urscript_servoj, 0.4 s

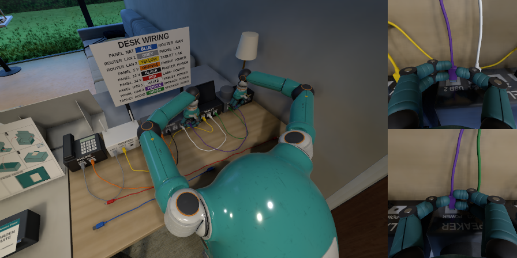R joints 100 85 -65 89 96 -87 -64, 563 -379 34, 4 2 -100, -4 100 2, 6, tips 0 -13 130, 12 9 131, -12 11 131. L joints 121 29 -75 72 89 -92 -28, 567 -41 32, 7 3 -100, 12 99 4, 8, tips 0 14 130, 12 -9 130, -12 -12 131. Torso joints 338. Base. Camera -68 287 754, 61 -33 -72, -49 -87 -1
servoj([1.7475, 1.4823, -1.1381, 1.5542, 1.6720, -1.5269, -1.1122]) # right
rq_move(243) # right
set_thumb([0.000, -0.013, 0.130]) # right
set_index([0.012, 0.009, 0.131]) # right
set_middle([-0.012, 0.011, 0.131]) # right
servoj([2.1202, 0.5104, -1.3118, 1.2557, 1.5492, -1.5981, -0.4897]) # left
rq_move(239) # left
set_thumb([0.000, 0.014, 0.130]) # left
set_index([0.012, -0.009, 0.130]) # left
set_middle([-0.012, -0.012, 0.131]) # left
set_torso([0.338])
set_base([0.000, 0.000, 0.0000])

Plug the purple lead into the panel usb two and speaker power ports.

servoj([1.7581, 1.4475, -1.1380, 1.4962, 1.6616, -1.5353, -1.1352]) # right
rq_move(255) # right
set_thumb([0.000, 0.002, 0.122]) # right
set_index([0.012, -0.003, 0.124]) # right
set_middle([-0.012, -0.006, 0.119]) # right
servoj([2.1212, 0.4876, -1.3115, 1.1784, 1.5423, -1.5934, -0.5428]) # left
rq_move(255) # left
set_thumb([0.000, -0.001, 0.120]) # left
set_index([0.012, 0.002, 0.123]) # left
set_middle([-0.012, 0.003, 0.123]) # left
set_base([0.000, 0.000, 0.0001])
